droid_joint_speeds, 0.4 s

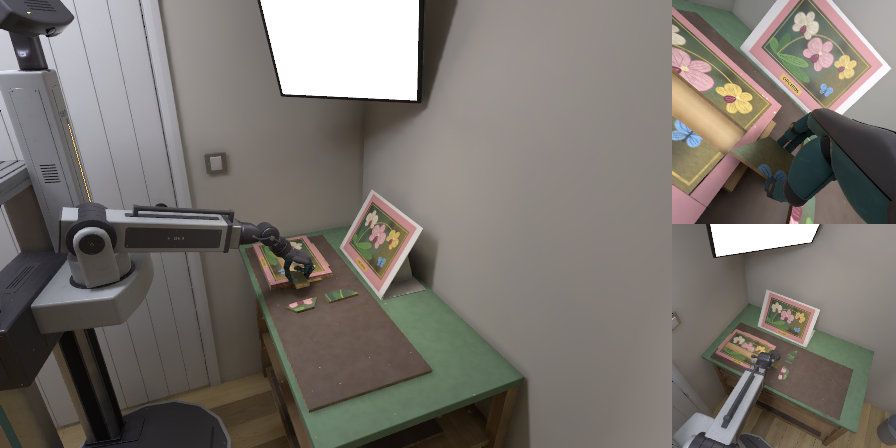R joints -18 75 16 -5 -38 8, 608 189 76, 0 -1 -100, 97 22 0, 44, tips 14 14 122, 24 73 123, 6 73 123, -8 29 64, -17 31 56. Torso joints 706. Base. Camera 491 -1055 868, 18 89 -42, 98 -20 0

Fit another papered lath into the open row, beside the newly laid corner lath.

[-0.49, -0.01, 0.019, -0.51, -0.10, 0.86, 0.68, 0.000, 0.000, 0.000, 0.000, 0.000, 0.000, 0.000, 0.000, 0.000, 0.000, 0.000, 0.000, 0.000, 0.000, 0.000, 0.000, 0.000, 0.000, 0.000]
